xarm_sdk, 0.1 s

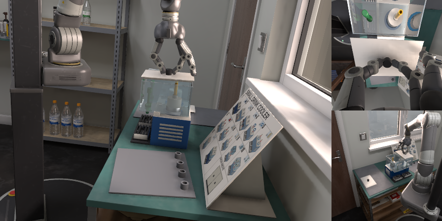R 400 -374 297, 9 -1 -100, 90 -44 8, 19, tips 0 -21 175, 30 95 176, 0 22 178, -30 94 176. Base. Camera -69 -1449 507, 39 87 -31, 92 -37 11
arm.set_servo_cartesian([399.8, -373.6, 297.3, 175.3, -1.5, 64.2])
arm.set_gripper_position(108)
arm.move_thumb(0.0, -20.9, 175.1)
arm.move_index(30.3, 94.5, 176.2)
arm.move_middle(0.0, 21.8, 177.6)
arm.move_ring(-30.3, 94.3, 176.1)
base.move(0.0, 0.0, 0.0)

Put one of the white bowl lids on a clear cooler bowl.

arm.set_servo_cartesian([402.0, -372.9, 293.2, 175.1, -1.5, 64.2])
arm.set_gripper_position(25)
arm.move_thumb(0.0, -12.2, 171.8)
arm.move_index(30.3, 94.2, 176.3)
arm.move_middle(0.0, 4.4, 171.6)
arm.move_ring(-30.3, 94.6, 175.8)
